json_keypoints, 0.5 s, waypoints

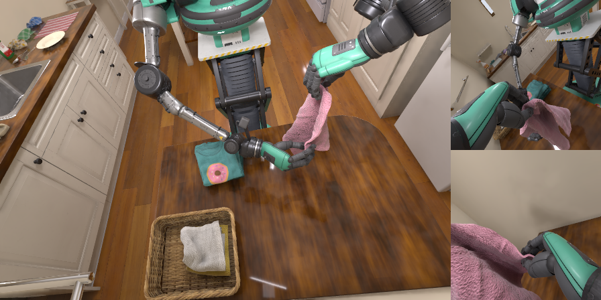R 503 171 987, -25 96 -14, 97 26 3, 0, tips 15 47 121, 24 55 125, 4 55 125, -13 49 122, -28 51 109. L 445 195 1154, -5 -10 -99, 35 93 -11, 0, tips 21 -44 122, 22 -59 127, 4 -52 125, -13 -48 122, -27 -50 109. Base. Camera 853 16 1556, -56 -13 -82, 7 98 -20
{"right": {"points": [533.1, 55.7, 1004.7, 493.6, 168.1, 987.1, 512.9, 173.2, 987.7], "thumb": [14.6, 47.4, 121.3], "index": [24.0, 54.7, 125.2], "middle": [3.6, 55.3, 125.2], "ring": [-12.7, 49.4, 121.8], "little": [-27.6, 51.0, 109.0]}, "left": {"points": [450.9, 206.8, 1272.9, 448.9, 204.2, 1152.6, 442.0, 185.6, 1154.7], "thumb": [21.1, -44.2, 122.2], "index": [22.3, -58.6, 126.6], "middle": [3.9, -52.5, 124.8], "ring": [-12.7, -48.3, 122.1], "little": [-27.1, -50.5, 109.3]}, "base": [0.0, 0.0, 0.000]}

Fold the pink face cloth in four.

{"right": {"points": [518.8, 28.3, 1035.4, 491.4, 138.9, 996.6, 511.0, 142.6, 998.2], "thumb": [20.0, 73.9, 106.1], "index": [19.3, 36.0, 116.8], "middle": [4.6, 44.8, 120.4], "ring": [-12.7, 49.3, 121.8], "little": [-27.1, 51.7, 109.0]}, "left": {"points": [451.4, 214.7, 1267.0, 449.4, 212.2, 1146.6, 442.6, 193.6, 1148.7], "thumb": [20.4, -74.0, 105.1], "index": [19.2, -34.0, 115.5], "middle": [4.7, -43.5, 119.8], "ring": [-12.7, -49.6, 122.1], "little": [-27.5, -51.8, 109.3]}, "base": [0.1, 0.0, 0.000]}
